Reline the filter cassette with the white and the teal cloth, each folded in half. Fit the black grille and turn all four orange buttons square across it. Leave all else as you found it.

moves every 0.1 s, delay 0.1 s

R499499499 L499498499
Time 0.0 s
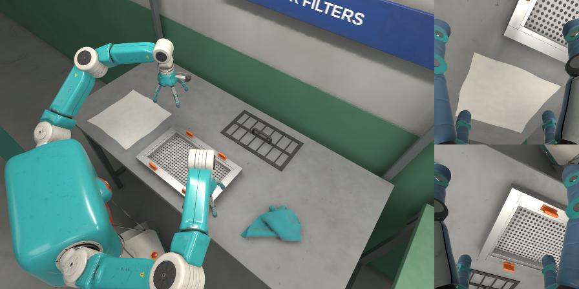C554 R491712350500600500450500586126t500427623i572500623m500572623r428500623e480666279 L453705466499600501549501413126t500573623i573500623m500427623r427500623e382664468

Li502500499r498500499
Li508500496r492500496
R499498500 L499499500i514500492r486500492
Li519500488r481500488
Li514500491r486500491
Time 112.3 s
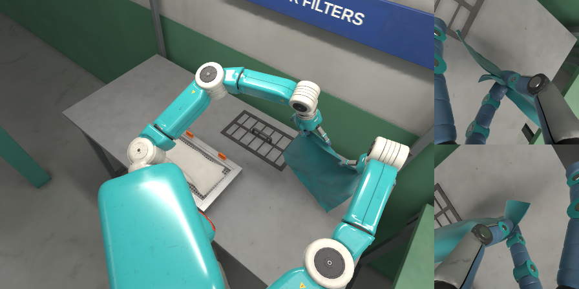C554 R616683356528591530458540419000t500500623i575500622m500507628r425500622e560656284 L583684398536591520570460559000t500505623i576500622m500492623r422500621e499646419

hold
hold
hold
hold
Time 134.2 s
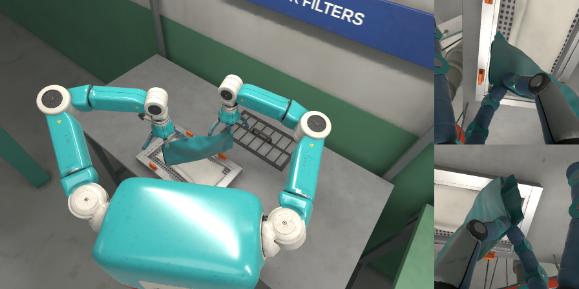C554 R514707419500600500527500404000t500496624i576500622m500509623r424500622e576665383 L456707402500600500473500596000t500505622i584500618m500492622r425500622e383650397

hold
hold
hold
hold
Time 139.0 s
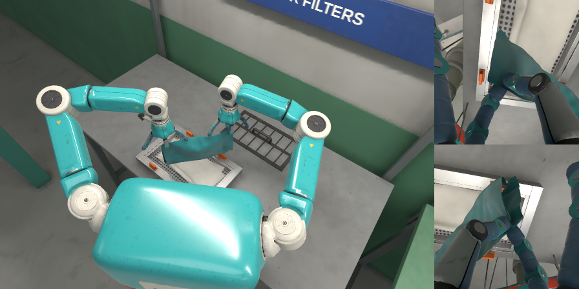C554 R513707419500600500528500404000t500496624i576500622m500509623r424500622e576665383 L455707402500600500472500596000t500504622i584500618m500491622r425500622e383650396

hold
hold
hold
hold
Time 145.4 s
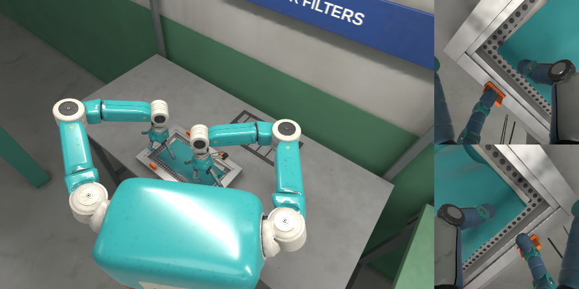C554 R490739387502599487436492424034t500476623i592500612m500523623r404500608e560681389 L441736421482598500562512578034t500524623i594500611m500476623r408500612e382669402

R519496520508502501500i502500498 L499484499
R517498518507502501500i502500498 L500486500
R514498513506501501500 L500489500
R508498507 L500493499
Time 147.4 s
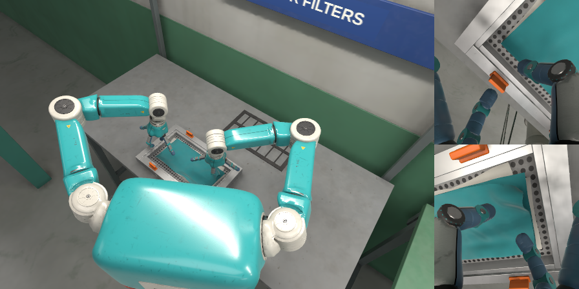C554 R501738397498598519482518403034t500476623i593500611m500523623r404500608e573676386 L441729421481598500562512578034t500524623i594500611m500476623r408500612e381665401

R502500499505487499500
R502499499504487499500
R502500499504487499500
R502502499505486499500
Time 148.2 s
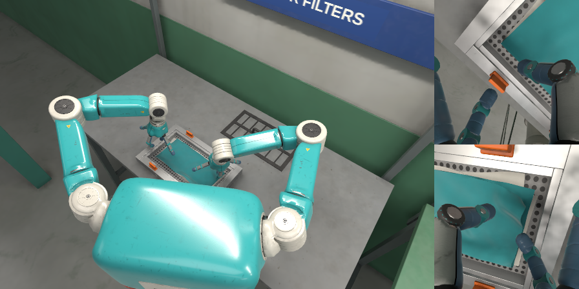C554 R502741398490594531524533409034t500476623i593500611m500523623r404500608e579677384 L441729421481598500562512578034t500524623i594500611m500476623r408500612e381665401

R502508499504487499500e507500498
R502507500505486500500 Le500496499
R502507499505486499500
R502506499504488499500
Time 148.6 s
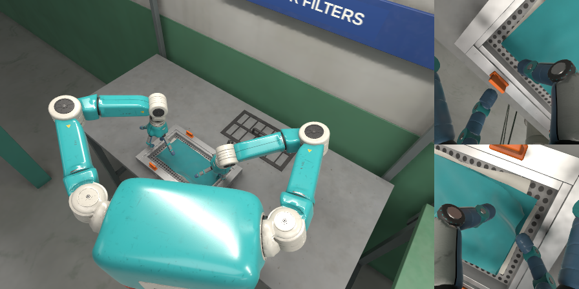C554 R503745398485593535541538417034t500476623i593500611m500523623r404500608e581677383 L440729422482598500562512578034t500524623i594500611m500476623r408500612e381665401

R502506500503491499500
R501503500502495500500
hold
hold
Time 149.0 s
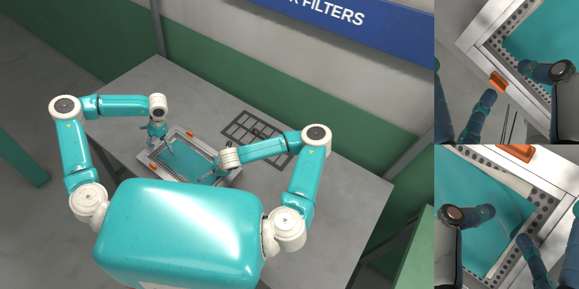C554 R504747398481591536550541423034t500476623i593500611m500523623r404500608e583679382 L441729422481598500562512578034t500524623i594500611m500476623r408500612e381664401

hold
R499503499
R498508499
R498510499
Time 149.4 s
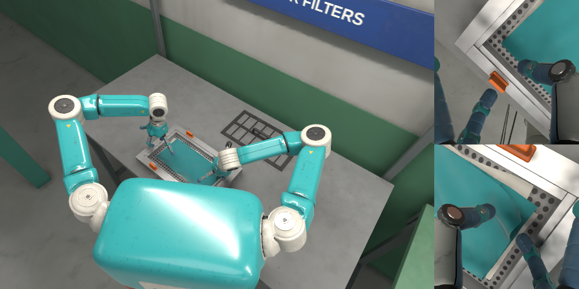C554 R503748398481591536550541423034t500476623i593500611m500523623r404500608e583679382 L441729421481598500562512578034t500524623i594500611m500476623r408500612e381664401

R498509500
R496507501
R495506502
R494506504
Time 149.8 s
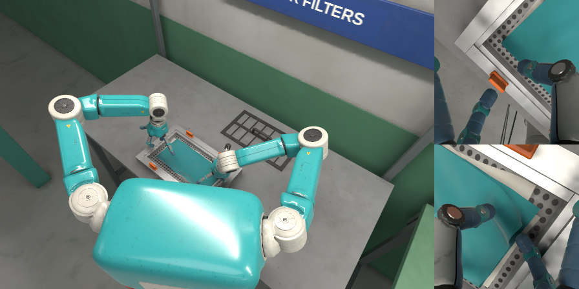C554 R503752398482591536550540423035t500476623i593500611m500524623r404500608e582682383 L441729421481598500562512578034t500524623i594500611m500476623r408500612e381664401

R492507506m500500501
R491507507 L499500501
R491508507m500496501
R496505508
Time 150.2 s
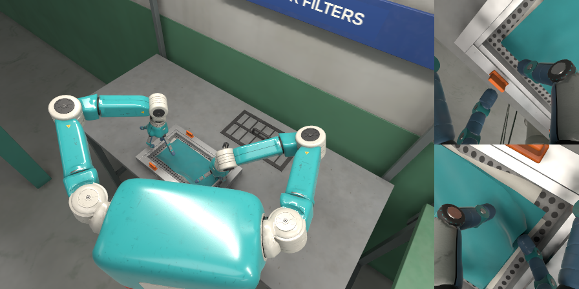C554 R501753400482592535551539423037t500476623i593500611m500526623r404500608e580682384 L441729421481598500562512578034t500524623i594500611m500476623r408500612e381664401

R503497506
R506495505
R507495506m500500499
R508496507
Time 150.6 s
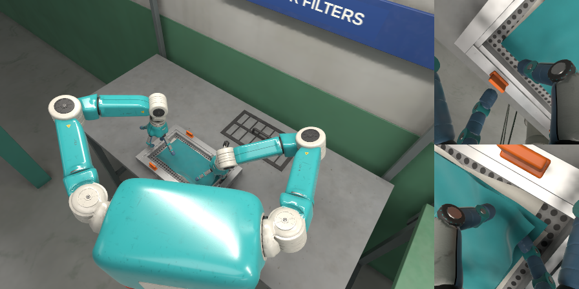C554 R501753403481591536550540423034t500476623i593500611m500523624r404500608e581684384 L441729421481598500562512578034t500524623i594500611m500476623r408500612e381664401

R509496506
R510496505
R510495504
R510494504e507491496
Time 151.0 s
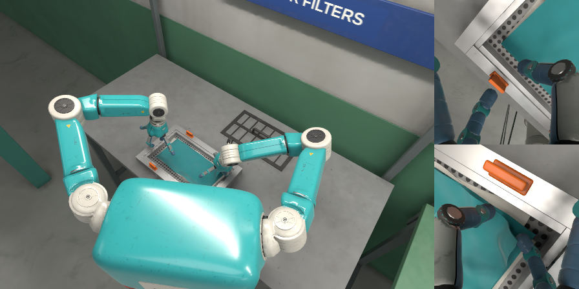C554 R506752406481591536550541423034t500476623i593500611m500523623r404500608e584682382 L440729422481598500562512578034t500524623i594500611m500476623r408500612e381664401

R509492503e506490496
R508488502
R507484500
R505482499
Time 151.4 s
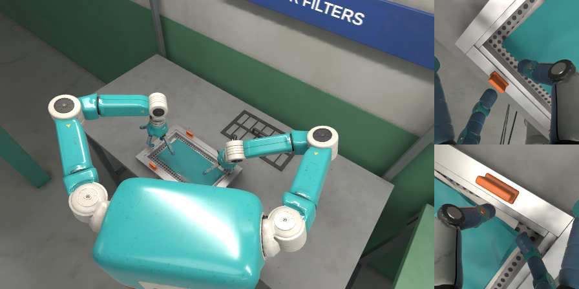C554 R509748407481591536550541423035t500476623i593500611m500523623r404500608e588678380 L441729422481598500562512578034t500524623i594500611m500476623r408500612e381664401

R503480499
R501481499
R501484498
R501490498
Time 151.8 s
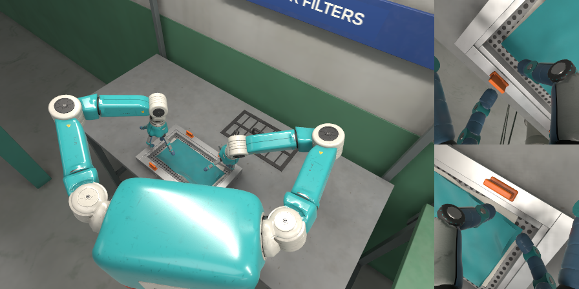C554 R511741407481591536550541423035t500476623i593500611m500523623r404500608e590674378 L441729422481598500562512578034t500524623i594500611m500476623r408500612e381664401

R500496499
hold
hold
Ri502500498
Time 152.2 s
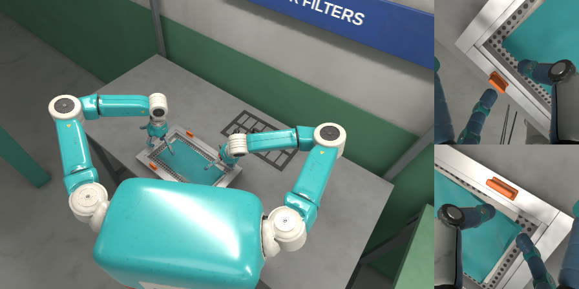C554 R511739407481591536550541423035t500476623i593500611m500523623r404500608e590672378 L441729422481598500562512578034t500524623i594500611m500476623r408500612e381664401

Rt500494503i499500501m500507503r503500503
Rt500478505i492500506m500523505r511500508
Rt500464502i485500509m500539502r518500512
Rt500461497i482500509m500541497r520500511
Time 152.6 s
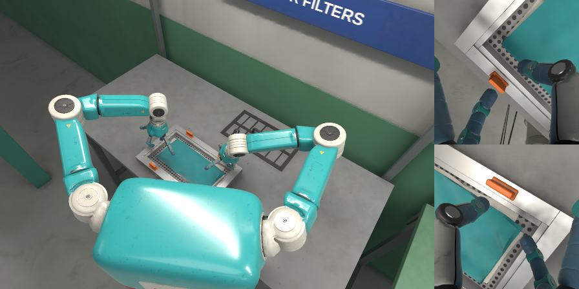C554 R511739407481591536550541423062t500462627i589500615m500537627r410500614e590672378 L441729422481598500562512578034t500524623i594500611m500476623r408500612e381664401

Ri487500506r514500507
Rt500486496m500515496r508500504
hold
hold
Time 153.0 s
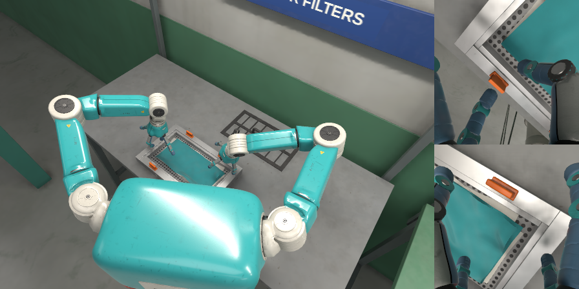C554 R511739407481591536550541423126t500429623i574500622m500571623r426500623e590672378 L441729422481598500562512578034t500524623i594500611m500476623r408500612e381664401

Rt500499500
R501498500t500504500i495500500m500496500r504500500 L499498500500499500500
R505497505499501500500t500513500i487500500m500488500r512500500 L496497503501495499500
R510496510498503499500i488500500m500488500r511500500 L491495506501490499500
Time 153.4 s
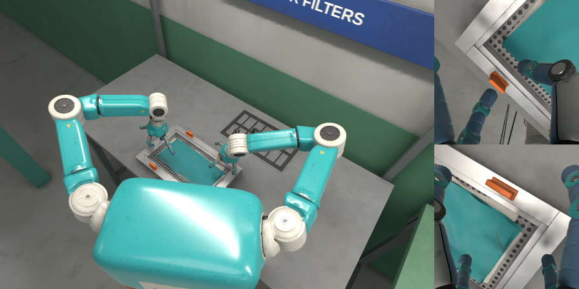C554 R511739407481591536550540423126t500430623i570500623m500570623r430500624e591672377 L440729422482598499561512579034t500524623i594500611m500476623r408500612e381664401

R515495514496505499500t500510500i488500500m500489500r510500500 L487493509502486499500
R518494517495505499500t500506500i488500500m500489499r510500499 L486492512502483498500
R519493518495505499500t500505500i488500500m500489500r511500500 L485492513502482498500
R518493518496505499500t500505500i488500500m500489500r511500500e504494496 L485492512502482498500
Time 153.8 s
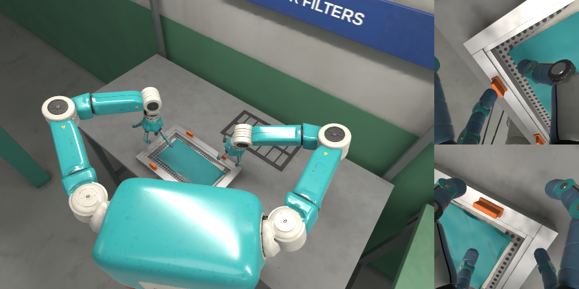C554 R518738414485594531545535418098t500443623i554500623m500554623r444500623e593671376 L435727427484599498542508590034t500524623i594500611m500476623r408500612e378663399

R518493519496506499500t500505500i488500500m500488500r512500500e503495497 L484492512502481499500
R518494518495506499500t500507500i488500500m500488500r511500500e500496499 L485491512501482499500
R519494518495506499500t500508500i488500500m500488500r512500500e499498500 L485491513502482498500
R519494518495505498500t500509500i488500500m500488500r512500500 L485492513502482498500
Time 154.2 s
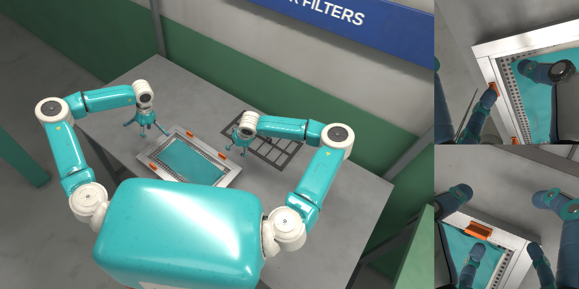C554 R526735422489596526538528412077t500451623i540500623m500541623r458500623e594669374 L428724432487599496516506599034t500524623i594500611m500476623r408500612e374663396

R518495518495505498500t500509500i489500500m500488500r512500500 L484494512502482498500
R518497518496506499500t500512500i495500500m500495500r508500500 L485495512502482499500
R518499518496506499500t500512500i495500500m500495500r506500500 L485497513502482499500
R518500518495505499500t500512500m500497500r504500500 L485498512502482498500
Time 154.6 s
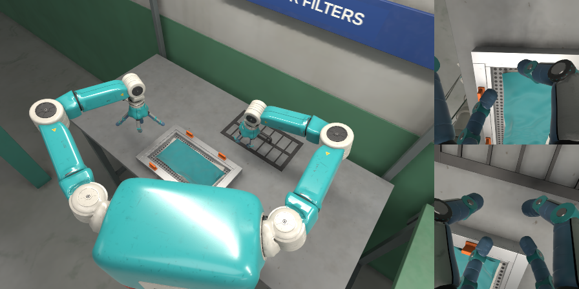C554 R534734431493598519531521407053t500463623i529500623m500530623r470500623e594669375 L422722438491600496488503599034t500524623i594500611m500476623r408500612e371662394

R518502518495505499500t500503499i493500498m500492498r507500498 L484500512502482498500
R519503518496506499500t500503500i499500500m500498500r502500500 L484501512502482499500
R519504517496506498500t500504499i495500499m500495499r505500499 L485502512501482499500
R519504518495505498500t500510497i490500496m500490496r511500496 L485502512502482498500
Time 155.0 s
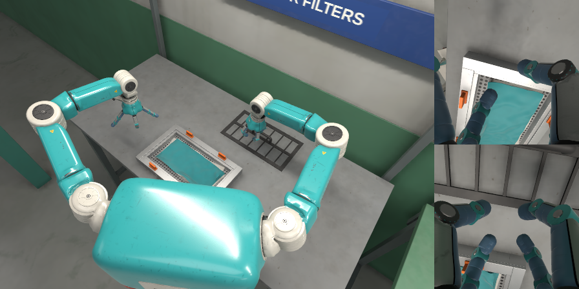C554 R542736439495599513523513404041t500471623i525500623m500525623r475500623e592671377 L415722444494600497462501592034t500524623i594500611m500476623r408500612e368663393

R518504518495505499500t500501500i499500500m500499500r501500500 L484503512502482498500
R518504518496506499500i505500501m500505501r495500501 L484502512502482499500
R518504518496506498500 L485502512502482499500
R518504518495505498500t500499501i505500501 L486502512502482498500
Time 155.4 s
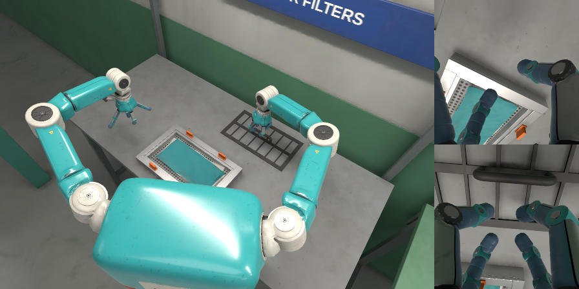C554 R551738447498600505515506401037t500474623i523500622m500524622r476500622e587674380 L409724450498600498438500578034t500524623i594500611m500476623r408500612e367665392

R515503515496504499500m500502501 L487502510501485498500
R511502510498504499500 L490500507501489499500
R507500505 L495499503501494500500
hold
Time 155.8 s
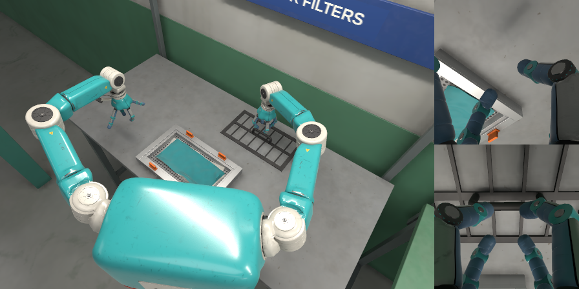C554 R556740453500600500509500400040t500473623i526500623m500527623r474500623e580678384 L404725454500600500423500564034t500524623i594500611m500476623r408500612e366666392

R500498499500500500500
hold
hold
R499508499
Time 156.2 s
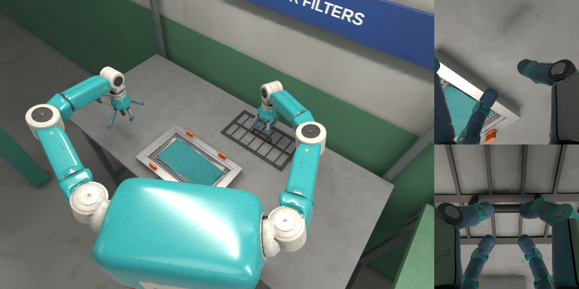C554 R557740453500600500509500400040t500473623i527500623m500527623r473500623e579678384 L404725454500600500423500564034t500524623i594500611m500476623r408500612e366666392

R499518498
R499524498
R500526499
R500525499
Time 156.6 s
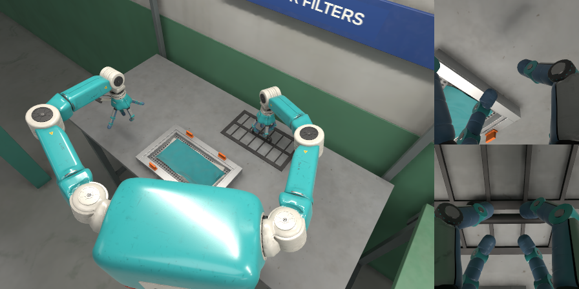C554 R556750453500600500509500400040t500473623i527500623m500527623r473500623e578683384 L404725454500600500423500564034t500524623i594500611m500476623r408500612e366666392

R500521499
R500512499
R500503499
hold
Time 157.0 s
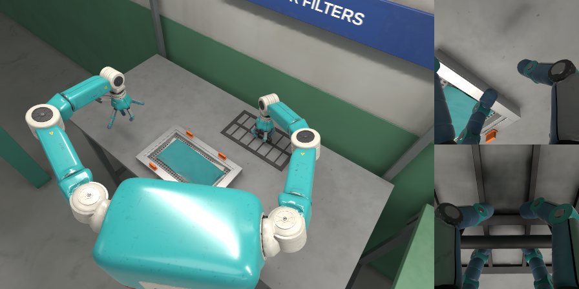C554 R556757453500600500509500400040t500473623i527500623m500527623r473500623e578687385 L404725454500600500423500564034t500524623i594500611m500476623r408500612e366666392

hold
Rt500509500i493500501m500491500r507500501
Rt500512500i489500501m500488500r511500501
Rt500512500i488500500m500487500r512500500
Rt500503499i495500498m500495498r505500498
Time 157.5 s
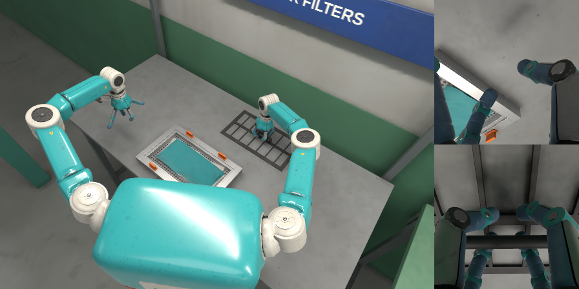C554 R556757453500600500509500400023t500482623i520500624m500519624r480500624e578687385 L404725454500600500423500564034t500524623i594500611m500476623r408500612e366666392

Rt500508497i489500495m500488495r512500495
Rt500502499i497500499m500496499r504500499
Rt500507498i491500497m500491497r509500497
Rt500509495i487500493m500488493r512500493
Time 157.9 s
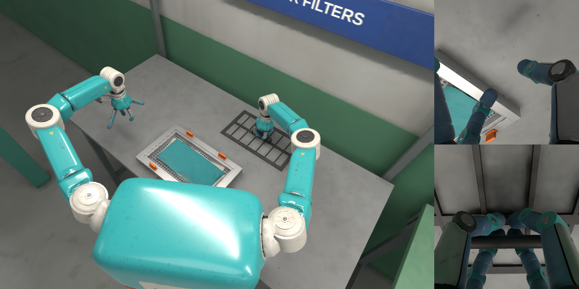C554 R556756453500600500509500400008t500489622i512500621m500510621r489500621e578687385 L404725454500600500423500564034t500524623i594500611m500476623r408500612e366666392

Rt500498501i502500502m500504502r498500502
Rm500506503
Rr495500503
Rt500498501
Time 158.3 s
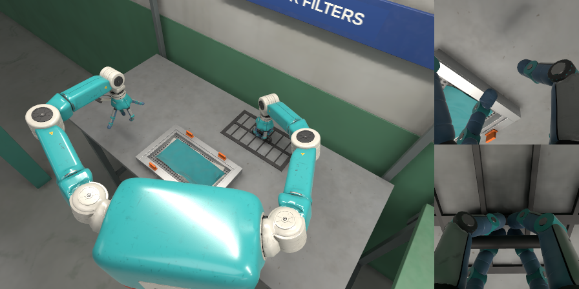C554 R556756453500600500509500400009t500488622i511500622m500511622r489500622e578687385 L404725454500600500423500564034t500524623i594500611m500476623r408500612e366666392

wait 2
R500494499
R500490499
R500488499
R500487499
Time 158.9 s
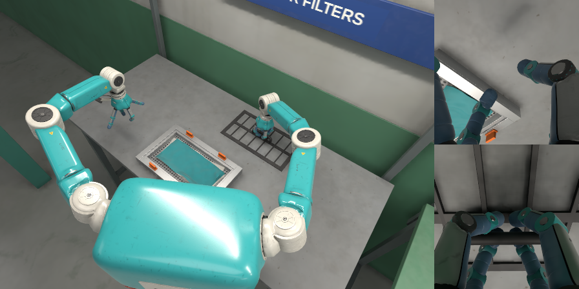C554 R556755453500600500509500400012t500487623i513500623m500512623r487500623e578686385 L404725454500600500423500564034t500524623i594500611m500476623r408500612e366666392

R500480500
R498473499t500501500
R494467497i499500500r502500500
R490465494
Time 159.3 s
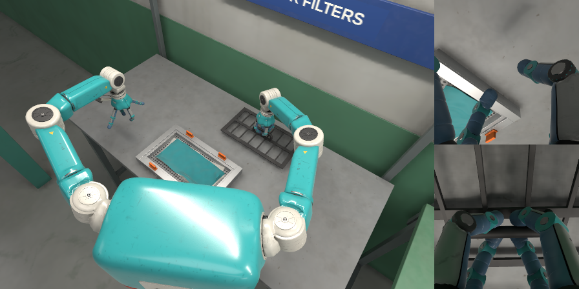C554 R556748453500600500509500400014t500486623i514500623m500514623r486500624e579682384 L404725454500600500423500564034t500524623i594500611m500476623r408500612e366666392

R485467492m500498500
R479472489i498500499r503500498
R473483486m500497499
R468492484t500502499
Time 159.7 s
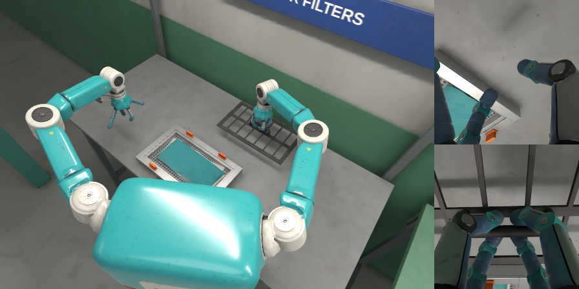C554 R550735450500600500509500400014t500486624i514500624m500514624r486500624e580674383 L404725454500600500423500564034t500524623i594500611m500476623r408500612e366666392

R462497482i497500499
R458497480
R456498479t500502499
R456497478i497500498m500497498r504500498e484493505
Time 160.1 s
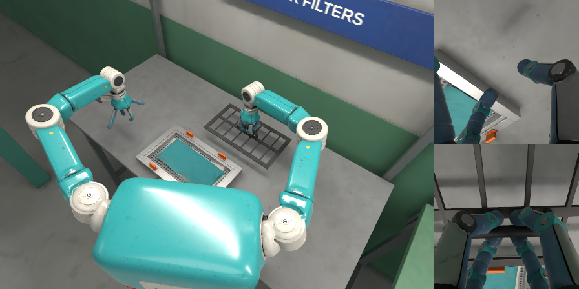C554 R534734442500600500509500400014t500487623i514500624m500513624r486500623e578672384 L404725454500600500423500564034t500524623i594500611m500476623r408500612e366666392

R456497478t500503499
R456497479
R456498479
R457498478
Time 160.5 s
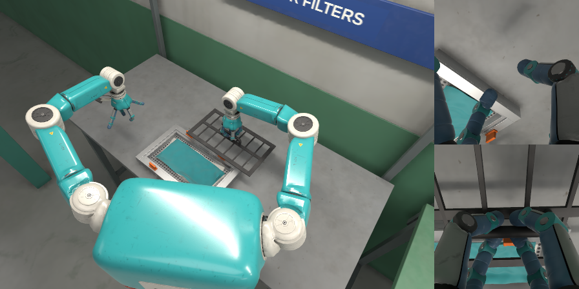C554 R515734433500600500509500400013t500487623i513500623m500513623r487500623e570670386 L404725454500600500423500564034t500524623i594500611m500476623r408500612e366666392

R457497478
R456497478i497500499m500496499
R456497479
R457497479i496500499r505500499
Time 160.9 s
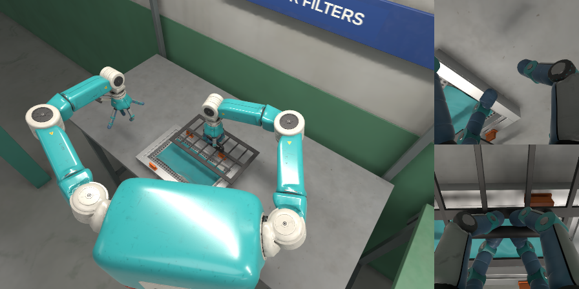C554 R496734424500600500509500400013t500487623i513500623m500513623r487500623e559669388 L404725454500600500423500564034t500524623i594500611m500476623r408500612e366666392

R461498481m500496498r505500498
R466498483i496500498r505500498
R472497486
R477497488
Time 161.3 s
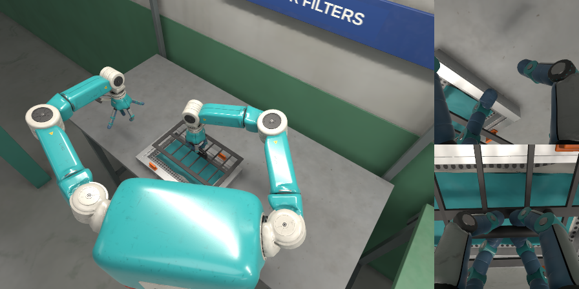C554 R479734416500600500509500400013t500487623i513500624m500513623r487500624e546669389 L404725454500600500423500564034t500524623i594500611m500476623r408500612e366666392

R482499491
R488501493i496500498
R494505496
R498508499
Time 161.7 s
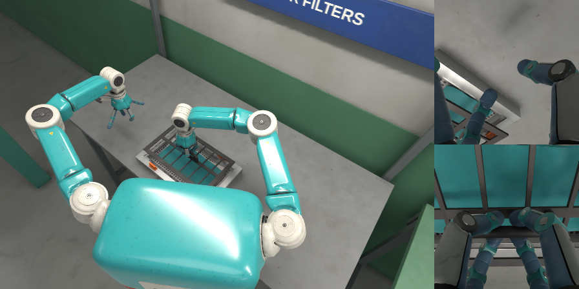C554 R471734412500600500509500400013t500487623i513500623m500513623r487500624e539669388 L404725454500600500423500564034t500524623i594500611m500476623r408500612e366666392

R500511499
R500511499t500503498m500496498r505500497
R500509499
R500505499
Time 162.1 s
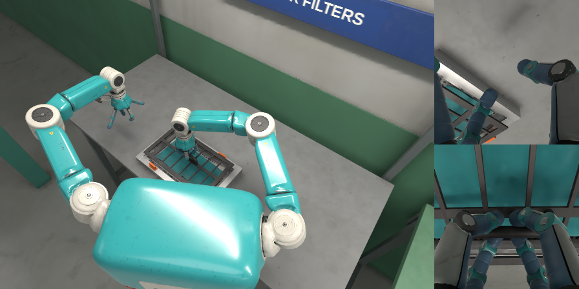C554 R471740412500600500509500400012t500487623i513500623m500513623r487500623e538672389 L404725454500600500423500564034t500524623i594500611m500476623r408500612e366666392

hold
hold
R500498499
hold
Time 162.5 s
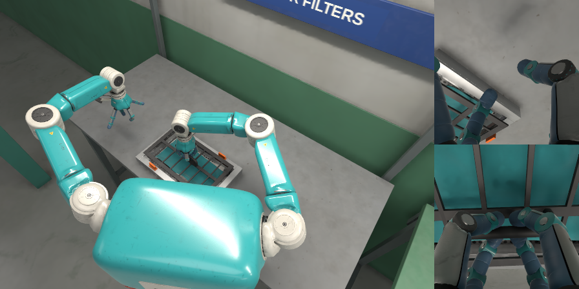C554 R471742412500600500509500400012t500487623i513500623m500513623r487500623e538673389 L404725454500600500423500564034t500524623i594500611m500476623r408500612e366666392

Rt500502499i496500498
hold
Rr505500498
hold
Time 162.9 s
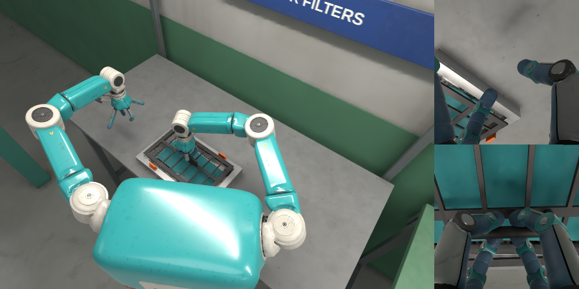C554 R471742412500600500509500400012t500487623i513500623m500513623r487500623e538674389 L404725454500600500423500564034t500524623i594500611m500476623r408500612e366666392

hold
hold
Rt500503500
Rm500497498
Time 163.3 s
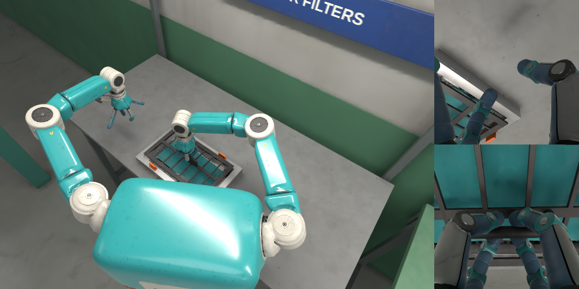C554 R471742412500600500509500400012t500487623i513500623m500513623r487500623e538674389 L404725454500600500423500564034t500524623i594500611m500476623r408500612e366666392

hold
R500498498501500500500
R500498498502500501500
R500499498503500501500
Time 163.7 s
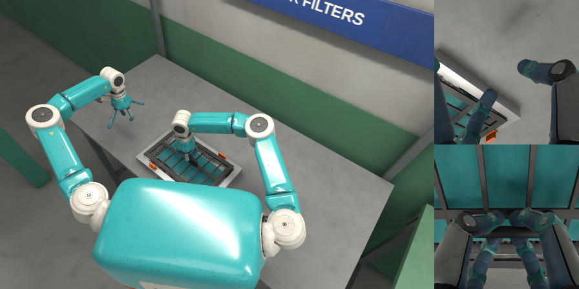C554 R471742412500600500509500400012t500487624i513500623m500513623r487500623e538673389 L404725454500600500423500564034t500524623i594500611m500476623r408500612e366666392

R500499498503500501500t500502498
R499499498503500501500
R499499498503501501500i496500499
R500501498
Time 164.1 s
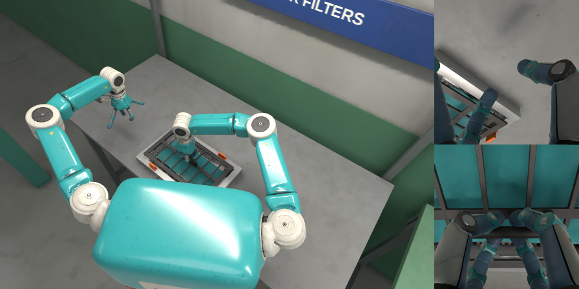C554 R470743412498600504509505401012t500487623i513500623m500513623r487500623e539673389 L404725454500600500423500564034t500524623i594500611m500476623r408500612e366666392

R500503498
R501502498m500496499
R502500497
R504498496
